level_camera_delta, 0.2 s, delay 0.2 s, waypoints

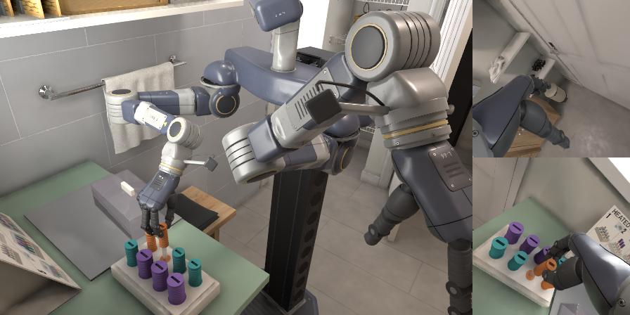R -164 580 622, 0 100 -6, -56 -5 -82, 17, tips 15 31 124, 24 63 126, 6 63 125, -11 43 56, -22 42 51. L 195 281 242, 1 100 0, -43 0 90, 96, tips 15 12 123, 21 -106 124, 4 -106 125, -13 -107 122, -28 -104 102. Base. Camera 736, 1 51 86, 100 -3 0

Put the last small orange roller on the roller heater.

R500505500500500500485t502510497i499492498m500497499r501500500l501500500 L500500500500500500500 B500500500
